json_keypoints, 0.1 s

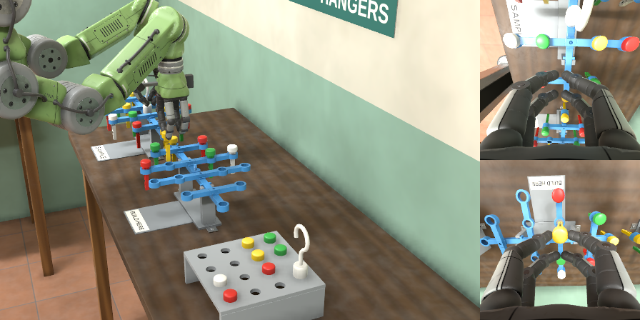R 455 22 1029, 0 0 -100, -1 100 0, 20, tips 19 -18 147, 18 19 146, -18 9 143, -18 -7 143. L 471 330 1010, -1 0 -100, 100 1 -1, 3, tips 18 9 147, 18 -9 147, -18 -10 147, -18 10 147. Base. Camera 76 -1335 1584, 34 84 -41, 93 -38 0
{"right": {"points": [455.1, 22.3, 1148.9, 454.9, 2.3, 1028.9, 454.7, 42.4, 1028.9], "thumb": [18.5, -17.6, 146.7], "index": [18.4, 18.5, 146.3], "middle": [-18.4, 8.7, 143.4], "ring": [-18.4, -7.3, 143.4]}, "left": {"points": [471.3, 329.5, 1129.6, 482.0, 329.7, 1009.6, 459.3, 329.5, 1009.7], "thumb": [18.4, 9.4, 146.6], "index": [18.4, -9.3, 146.9], "middle": [-18.4, -9.6, 146.5], "ring": [-18.4, 9.8, 146.6]}, "base": [0.0, 0.0, 0.000]}

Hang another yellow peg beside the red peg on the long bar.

{"right": {"points": [456.4, 20.8, 1139.2, 456.2, 8.3, 1019.2, 456.1, 33.3, 1019.2], "thumb": [18.5, -10.9, 144.4], "index": [18.4, 9.1, 143.1], "middle": [-18.4, 9.1, 143.5], "ring": [-18.4, -7.7, 143.5]}, "left": {"points": [471.3, 329.4, 1129.6, 482.0, 329.7, 1009.6, 459.3, 329.4, 1009.7], "index": [18.4, -9.2, 146.9], "middle": [-18.4, -9.5, 146.6], "ring": [-18.4, 9.5, 146.7]}, "base": [-0.1, 0.0, 0.000]}
